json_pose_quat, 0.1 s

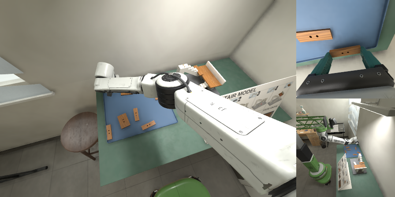R 983 264 41, 35 -2 -94, 7 100 0, 83. Base. Head -17 60. Camera 506 175 612, 48 -15 -87, -29 -96 0
{"arm": {"position": [0.983, 0.264, 0.041], "rotation": [0.176, 0.036, 0.984, -0.006], "gripper": 0.083}, "base": [0.000, 0.000, 0.000], "head": [-0.299, 1.049]}

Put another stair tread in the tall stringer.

{"arm": {"position": [0.982, 0.260, 0.088], "rotation": [0.175, 0.078, 0.981, -0.013], "gripper": 0.074}}
